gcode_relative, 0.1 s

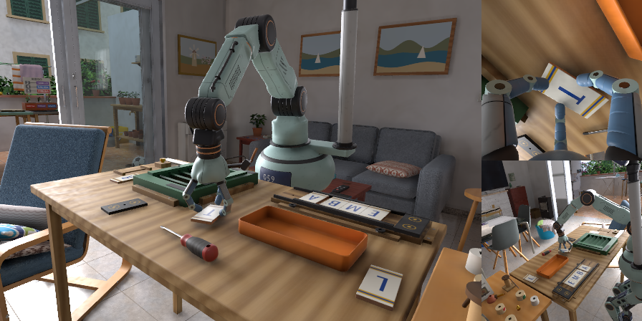R 509 108 25, -16 -5 -99, 93 32 -17, 51, tips 0 -30 136, 32 15 138, -32 15 138. Base. Camera 1058 636 319, -76 -61 -21, -63 78 3

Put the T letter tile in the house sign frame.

G91 G1 X-0.1 Y-0.1 Z9.9 A0.0 B0.0 C0.0 S36.1
M100 (thumb) 0.0 1.0 -0.1
M100 (index) -1.9 -1.1 -0.9
M100 (middle) 1.8 -1.0 -0.9
